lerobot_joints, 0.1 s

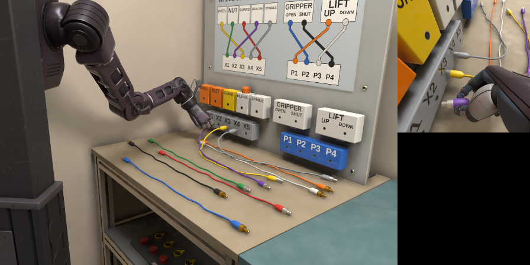R joints 38 2 32 66 -49 -78 133, 550 -442 57, 61 -34 -71, -74 -57 -36, 3, tips 9 28 104, 16 49 106, 6 38 53, -8 36 46, -19 35 42. Torso joints 760. Base. Camera -761 -495 408, 96 7 -28, 8 -100 1
{"j1.pos": 38.4, "j2.pos": 2.5, "j3.pos": 32.1, "j4.pos": 65.7, "j5.pos": -49.2, "j6.pos": -77.8, "j7.pos": 132.5, "grip.pos": 3, "thumb_x.pos": 9.1, "thumb_y.pos": 28.3, "thumb_z.pos": 104.4, "index_x.pos": 15.7, "index_y.pos": 49.1, "index_z.pos": 105.8, "middle_x.pos": 5.6, "middle_y.pos": 38.0, "middle_z.pos": 52.7, "ring_x.pos": -8.4, "ring_y.pos": 35.8, "ring_z.pos": 46.4, "little_x.pos": -18.7, "little_y.pos": 35.1, "little_z.pos": 42.2, "t1.pos": 759.7, "forward.pos": 0.0, "left.pos": 0.0, "turn_left.pos": 0.0}

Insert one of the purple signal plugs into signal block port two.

{"j1.pos": 44.3, "j2.pos": 2.0, "j3.pos": 35.7, "j4.pos": 56.9, "j5.pos": -57.1, "j6.pos": -79.4, "j7.pos": 141.7, "grip.pos": 0, "thumb_x.pos": 14.0, "thumb_y.pos": 43.7, "thumb_z.pos": 99.2, "index_x.pos": 16.3, "index_y.pos": 34.3, "index_z.pos": 99.8, "middle_x.pos": 5.6, "middle_y.pos": 38.0, "middle_z.pos": 52.7, "ring_x.pos": -8.5, "ring_y.pos": 36.0, "ring_z.pos": 46.3, "little_x.pos": -17.9, "little_y.pos": 34.3, "little_z.pos": 42.8, "t1.pos": 759.7, "forward.pos": 0.0, "left.pos": 0.0, "turn_left.pos": 0.0}
